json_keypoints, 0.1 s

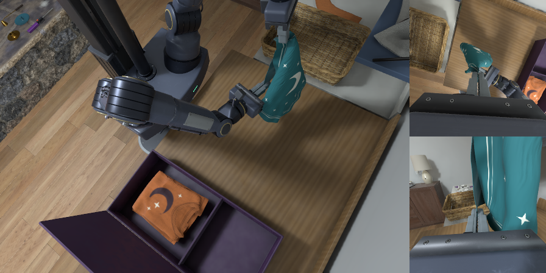R 456 129 185, 21 97 -14, 98 -21 0, 2. L 485 121 429, 16 4 -99, 22 -97 0, 2. Base. Camera 645 -331 944, -31 24 -92, 81 57 -13
{"right": {"points": [431.3, 12.3, 201.1, 445.4, 130.8, 184.5, 466.7, 126.3, 184.5]}, "left": {"points": [465.9, 116.5, 547.0, 487.8, 110.5, 428.7, 482.8, 132.1, 428.8]}, "base": [0.0, 0.0, 0.000]}

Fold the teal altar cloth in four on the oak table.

{"right": {"points": [430.5, -2.0, 207.4, 444.4, 115.5, 184.8, 464.0, 111.5, 184.9]}, "left": {"points": [466.1, 120.4, 543.5, 487.3, 112.4, 425.2, 484.0, 134.8, 425.2]}}
